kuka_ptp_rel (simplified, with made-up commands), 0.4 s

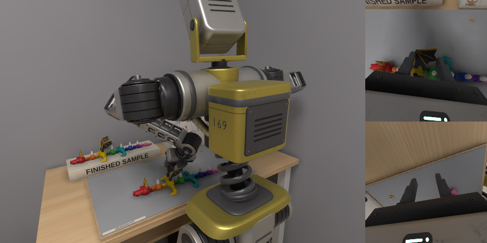R joints 79 75 -107 117 -106 67 -38, 341 -330 84, 0 1 -100, -99 11 0, 44. L joints 81 0 -130 125 -153 101 127, 318 18 100, 73 1 -69, -15 -97 -17, 51. Torso joints 431. Base. Camera -405 377 516, 83 -48 -27, -51 -86 -4

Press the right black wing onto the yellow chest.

L: PTP_REL {A1 -0.46, A2 -0.04, A3 -0.13, A4 -0.59, A5 -0.14, A6 -0.63, A7 -0.07}
L: GRIP(42.0)
